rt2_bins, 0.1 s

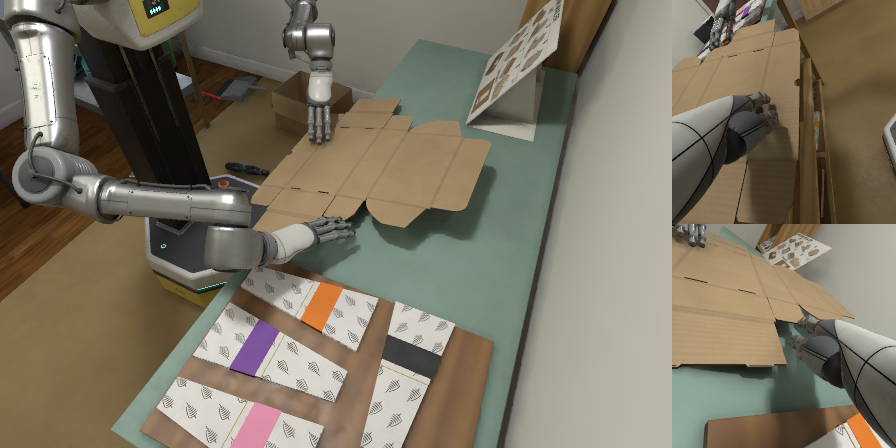R 660 -314 797, 12 23 -96, 47 84 26, 39, tips 30 105 101, 29 155 105, 5 165 110, -19 157 105. L 438 148 785, -3 6 -100, -44 89 7, 40, tips 30 -105 101, 29 -155 104, 6 -167 109, -19 -157 104. Base. Camera 947 -753 1525, -28 58 -76, 90 44 0

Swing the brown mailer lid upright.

0 143 123 123 133 125 134 159 128 128 128 128 128 128 128 128 128 128 128 128 128 127 128 128 128 128 158 128 128 128 128 128 128 127 128 129 128 129 129 128 128 128
